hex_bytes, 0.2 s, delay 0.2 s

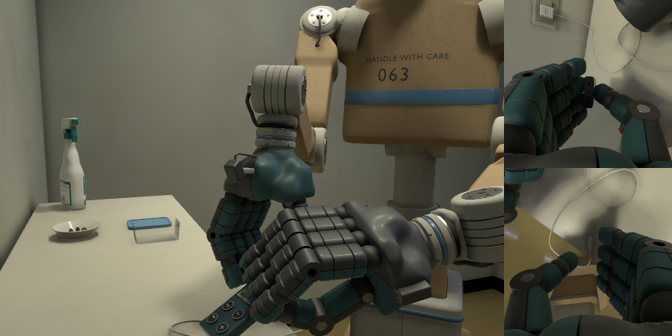R 21 238 616, -7 99 -12, -84 0 54, 28, tips 0 -28 180, 43 26 184, 14 25 184, -14 25 184, -43 25 184. L 22 206 467, -96 28 -8, 24 93 28, 8, tips 0 21 180, 43 -13 184, 14 -13 184, -14 -13 184, -43 -13 184. Camera 302, 0 14 99, 100 0 0

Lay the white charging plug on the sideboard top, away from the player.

80680B8107F67E67E3DD280083E7FA8007BD8048007BD8048007BD8048007BD804800800800800800800FFF800800800800800800800800800800800800800800800
